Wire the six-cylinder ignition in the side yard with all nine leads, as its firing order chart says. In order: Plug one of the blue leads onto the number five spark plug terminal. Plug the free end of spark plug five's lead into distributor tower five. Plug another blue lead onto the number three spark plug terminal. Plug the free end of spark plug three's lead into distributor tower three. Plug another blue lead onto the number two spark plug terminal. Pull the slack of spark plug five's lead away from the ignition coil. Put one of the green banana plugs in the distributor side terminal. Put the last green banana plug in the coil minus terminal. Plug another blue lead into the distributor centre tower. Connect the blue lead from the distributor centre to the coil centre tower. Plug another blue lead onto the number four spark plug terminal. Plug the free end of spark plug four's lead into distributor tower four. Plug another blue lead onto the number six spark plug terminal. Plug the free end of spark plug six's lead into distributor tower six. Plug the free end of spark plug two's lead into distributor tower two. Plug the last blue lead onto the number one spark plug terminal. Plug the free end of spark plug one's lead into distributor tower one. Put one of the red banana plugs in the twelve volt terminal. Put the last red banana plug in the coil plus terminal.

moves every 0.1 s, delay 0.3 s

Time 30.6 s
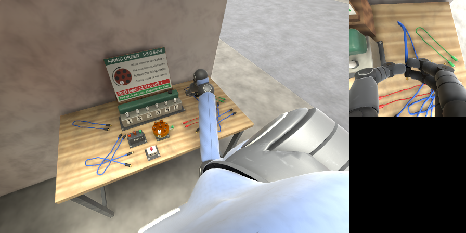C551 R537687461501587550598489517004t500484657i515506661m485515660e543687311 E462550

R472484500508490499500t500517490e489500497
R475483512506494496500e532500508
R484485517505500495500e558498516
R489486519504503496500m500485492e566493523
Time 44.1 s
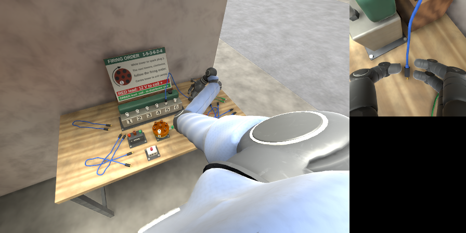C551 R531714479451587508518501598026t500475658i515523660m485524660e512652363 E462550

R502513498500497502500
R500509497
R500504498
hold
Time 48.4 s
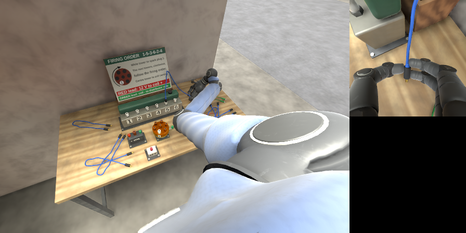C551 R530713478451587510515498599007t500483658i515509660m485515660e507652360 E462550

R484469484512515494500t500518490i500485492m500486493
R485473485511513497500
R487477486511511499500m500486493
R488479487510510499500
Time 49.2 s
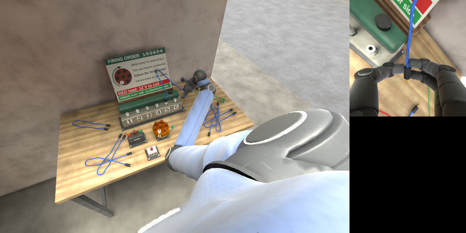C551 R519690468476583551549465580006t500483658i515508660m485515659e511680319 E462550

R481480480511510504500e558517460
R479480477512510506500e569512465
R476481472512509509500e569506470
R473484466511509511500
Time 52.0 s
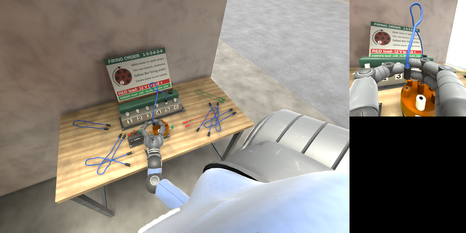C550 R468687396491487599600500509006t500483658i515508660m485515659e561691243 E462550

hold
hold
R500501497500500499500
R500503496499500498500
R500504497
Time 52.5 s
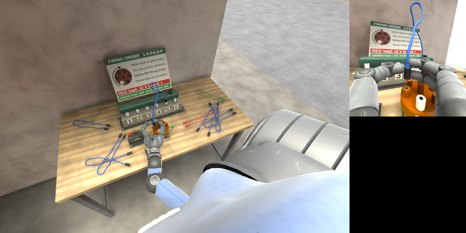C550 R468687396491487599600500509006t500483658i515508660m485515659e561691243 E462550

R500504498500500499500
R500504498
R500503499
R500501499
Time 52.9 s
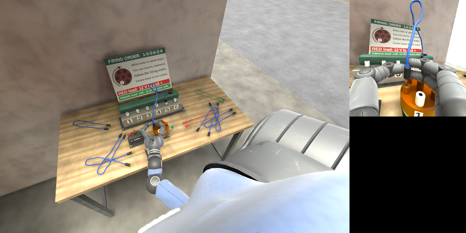C550 R468690396491489599600498509006t500483658i515508660m485515659e562691243 E462550

R500501500
R500501500
R500501500
R500501499
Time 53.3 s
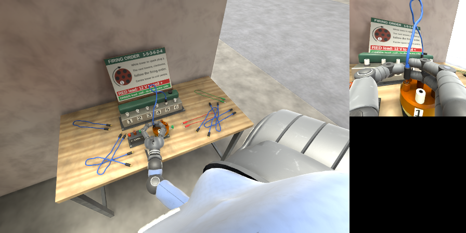C550 R468691396491489599600498509006t500483658i515508660m485515659e562691243 E462550

R500501498
R500501498t500514492i500488494
Rt500515491i500487493m500487494
Rt500517490i500486492m500486493
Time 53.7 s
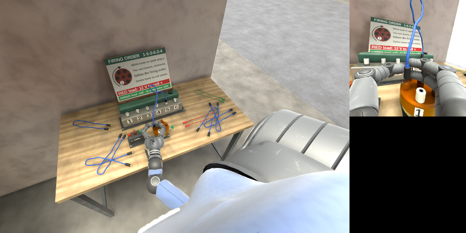C550 R468692396491489599600498509006t500483658i515508660m485515659e561691243 E462550

Rt500518489i500485491
R500500498m500485492
R500503498t500519488i500484491
R500506499
R500508500
R499510500
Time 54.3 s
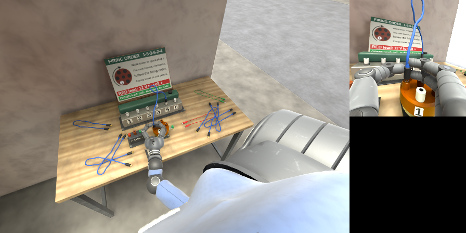C550 R468692396491488599600498509006t500483658i515508660m485515659e561691243 E462550

R500510498
R500511497
R500511498
R500511499
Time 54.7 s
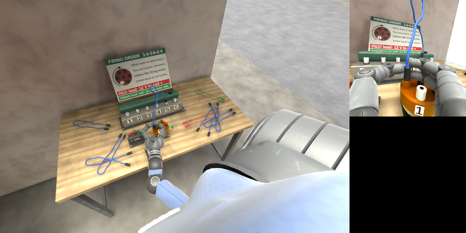C550 R468694397491488599600498509006t500483658i515508660m485515659e560691244 E462550

hold
hold
R500510499t500521486i500482489m500483491
R500509498
R499510499m500482491
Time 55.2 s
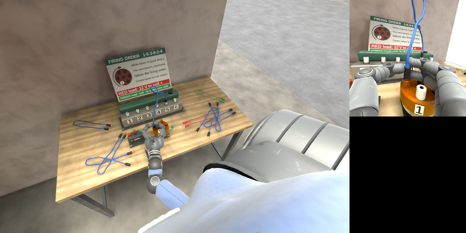C550 R468694397491489599600498509006t500483658i515508660m485515659e560691244 E462550

R499512500
R500513498
R500513497
hold
R499513499
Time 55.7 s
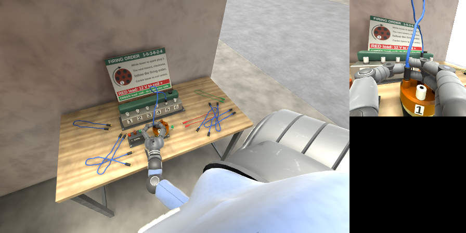C550 R468694398491489599600498509006t500483659i515508660m485515660e560691244 E462550

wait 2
R500507499t500519488i500484490m500484492
R500501499t500516491i500487493m500487494e505499502
R500500498t500512493i500489494m500490495e504499503
R500500498502500500500t500510494i500491495m500492496
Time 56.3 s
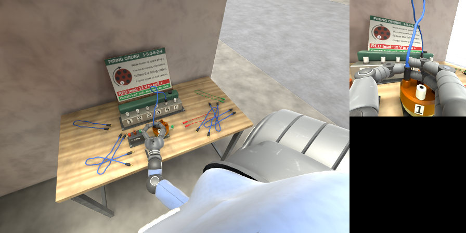C550 R468693398491489599600498509006t500483659i515508660m485515660e560691244 E462550

Rt500509495i500492496m500493497
Ri500493496
R499500498500500500500t500508496m500494498
R499499499497503500500t500506497i500497497m500496498e496501504
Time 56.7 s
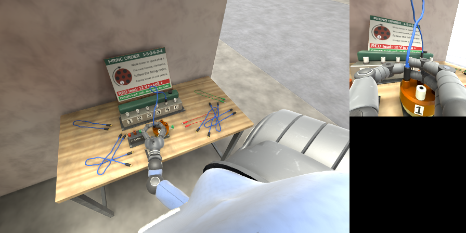C550 R468693396491489599600498509006t500483659i515508660m485515660e561691243 E462550

R499499499493505500500t500501499i500505499m500501500e488502503
R499498499492507500500t500497500i500510500m500504500e485503505
R499497499492507500500t500496500i500510500m500504500e485503510
R499497499495505501500i500508499m500503499
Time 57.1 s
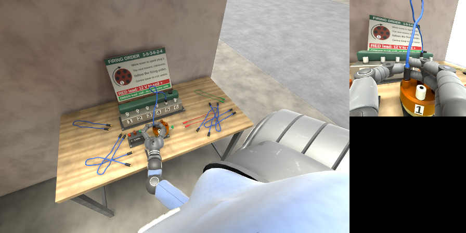C550 R468693397495494600600499505008t500482659i515511660m485516660e559691244 E462550

Ri500503500
hold
hold
hold
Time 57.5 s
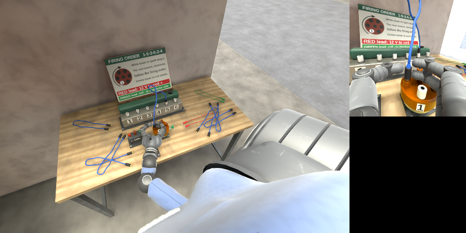C550 R469693397502502600600500498019t500479659i515520660m485520660e554692246 E462550

Rt500501500
Rt500506500i500495500m500496501
hold
Ri500495500m500495500
Rt500500499i500495500m500500499
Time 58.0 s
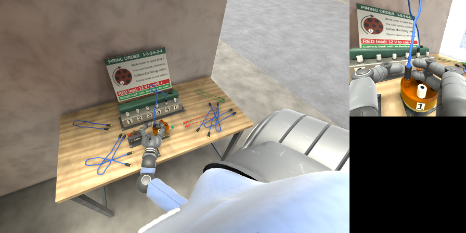C550 R468693397502502600600500498019t500479659i515520660m485520660e554692246 E462550

Rt500498499i500495500
Ri500494499
Ri500494500
Ri500494499
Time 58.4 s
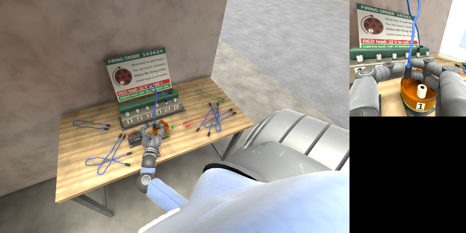C550 R468693397502502600600500498012t500482659i515514661m485518660e554692246 E462550

Ri500494499
Ri500494499
Ri500494499
Rt500504498i500496497m500498499
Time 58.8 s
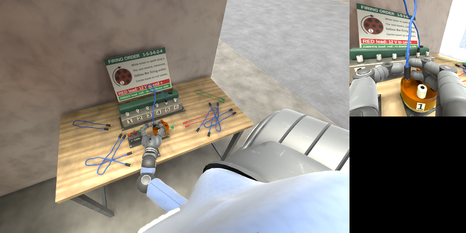C550 R468693397502502600600500498011t500480659i515510661m485518660e554692246 E462550

Rt500512494i500491494m500492497
Rt500519489i500486490m500486493
Rt500520488i500484489m500486493
Ri500484490
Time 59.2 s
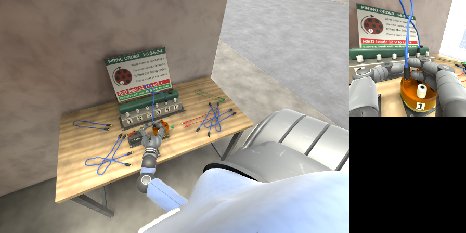C550 R468693397502502600600500498010t500480659i515508661m485518659e554692246 E462550

Rt500518490
R500500498
R501502499
R501505500i500484490m500485493
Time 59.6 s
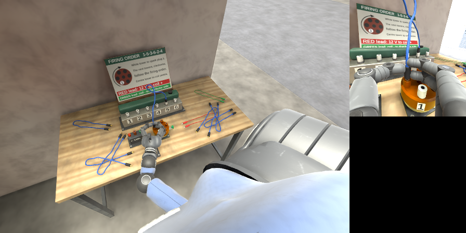C550 R468693397502502600600500498005t500484657i515507660m485516659e554692246 E462550

R500507500500500499500e503501505
R500508499
R501508498
R500507499
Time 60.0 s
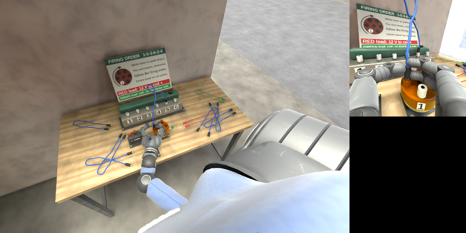C550 R468694397502502600600500498005t500484658i515507660m485516659e554692247 E462550

R500506500t500518489
hold
hold
hold
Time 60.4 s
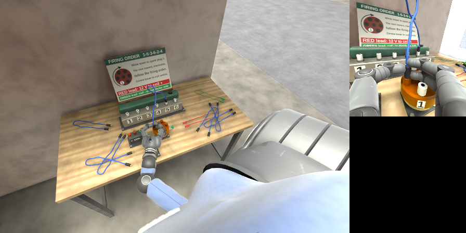C550 R468695397502502600600500498005t500484658i515507660m485516659e554692247 E462550

R500503499
R500499499
R500498499
R500497499
hold
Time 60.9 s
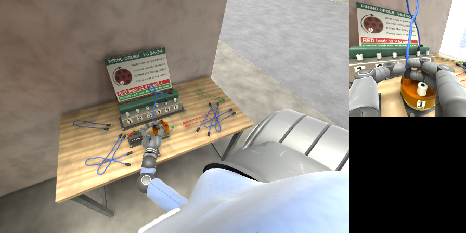C550 R468694397502502600600499498005t500484658i515507660m485516659e554692247 E462550

hold
R500498499t500515493i500488494m500488496
R500499499t500500507i500506507m500502506
Rt500481515i500529515m500522515
Rt500471515i500530512m500529516
R500498500t500468511i500537510m500528511
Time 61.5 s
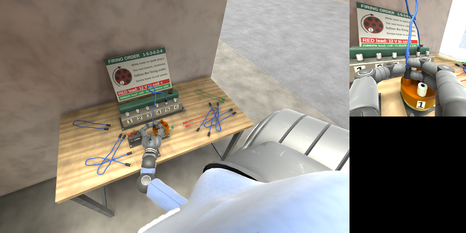C550 R468694396502502600600499498005t500484658i515507661m485516660e554692246 E462550

R501496498t500482504i500520504m500527508
R504493495499500500500i500510502m500528506e511500506
R505488490498500500500t500500499m500531506e512499504
R502484481496499500500t500501499m500521502e509499497
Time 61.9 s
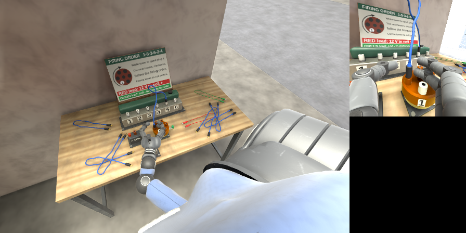C550 R468694395502502600600499498061t500453675i515544676m485528673e554692246 E462550

R499479473493500500500t500501500m500499499e506499494
R498477470491500500500m500490498e505499500
R498477469489500500500e503500505
R499478468488500500500e496501502
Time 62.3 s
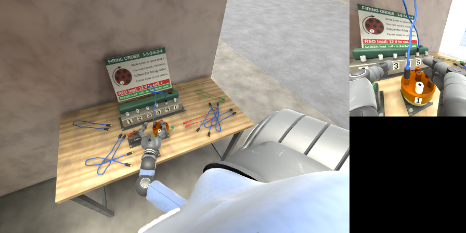C551 R468687387502509600600500498076t500453675i515546677m485557678e557692245 E462550

R499478469488501501500m500497500e490502504
R499482474489501501500e488503510
R499486481492500500500e488503512
R499492490495501500500e491502507
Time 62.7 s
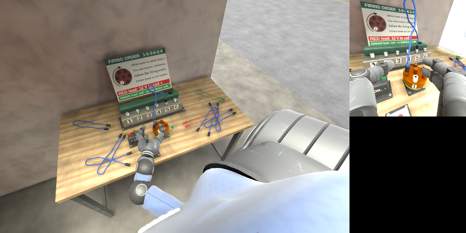C550 R468680376501524597600500499071t500453675i515546677m485547676e557692246 E462550

R499496496e493501503
Re498500500
R499499498500500500500
R498499499e500500498
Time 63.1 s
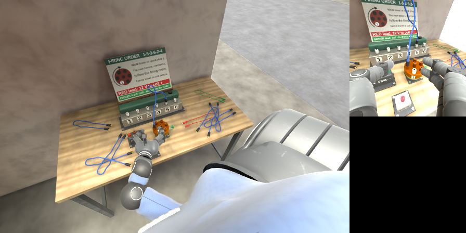C550 R468676369501534594600501498070t500453675i515546677m485546677e554693249 E462550

R490501504499497499500e493500495
R478504509497494499500e487501499
R466506514495490498500e482502506
R457507518494487498500e477502509
